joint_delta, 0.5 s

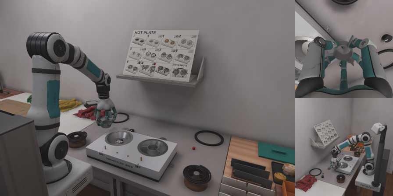R joints -10 5 119 -1 55 15, 493 61 102, 0 0 -100, 100 -6 0, 48, tips 0 -34 146, 30 -10 146, 18 24 146, -18 25 146, -31 -10 146. Torso joints 594. Base. Camera -315 -622 609, 84 43 -33, 45 -89 -1

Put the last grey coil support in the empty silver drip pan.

R651412583498504322485t500512495i482506492m490486493r510486492l519506491 B500500500
